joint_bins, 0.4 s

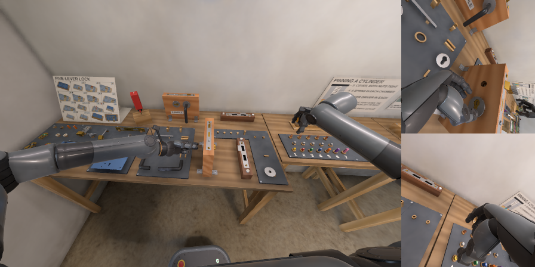R joints 12 78 -14 98 54 -61 43, 589 -525 163, 0 0 -100, 92 -39 0, 46, tips 16 10 122, 27 88 125, 6 56 108, -13 40 66. L joints 62 62 -82 108 135 -11 68, 537 -8 120, -15 -99 1, -66 10 75, 35, tips 17 -21 124, 26 -72 125, 6 -73 124, -13 -40 67. Torso joints 705. Base. Camera 131 -6 613, 70 -5 -71, -7 -100 0

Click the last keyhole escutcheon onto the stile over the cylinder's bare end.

128 128 128 128 128 128 128 255 129 121 127 128 133 127 128 147 131 128 128 128 128 128 128 128 128 128 128 95 128 128 128 128 128 128 128 128 128 128 128 128 128 128 128 128
